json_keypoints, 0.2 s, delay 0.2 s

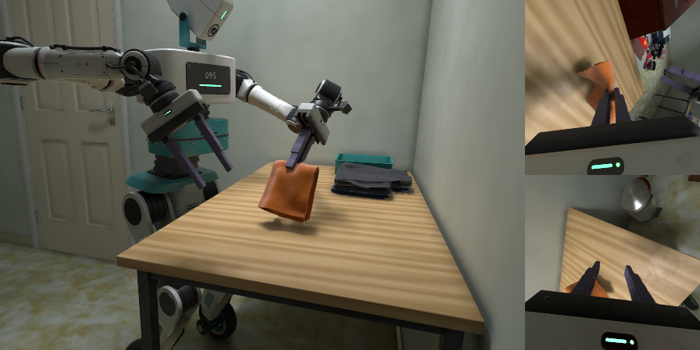R 493 -344 960, 47 29 -83, -71 -44 -56, 59. L 522 -75 940, -4 -66 -75, -4 -75 66, 10. Base. Camera 997 -857 1120, -58 79 -22, 80 59 2
{"right": {"points": [436.5, -378.7, 1059.7, 521.2, -326.4, 981.9, 465.4, -360.9, 938.0]}, "left": {"points": [526.6, 3.4, 1029.9, 521.7, -86.8, 949.5, 522.9, -64.1, 929.6]}, "base": [0.0, 0.0, 0.000]}

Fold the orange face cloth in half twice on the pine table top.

{"right": {"points": [436.5, -378.7, 1059.7, 521.2, -326.3, 982.0, 465.4, -360.9, 938.0]}, "left": {"points": [525.7, -3.0, 1014.7, 520.5, -103.4, 947.9, 521.5, -86.7, 927.8]}}
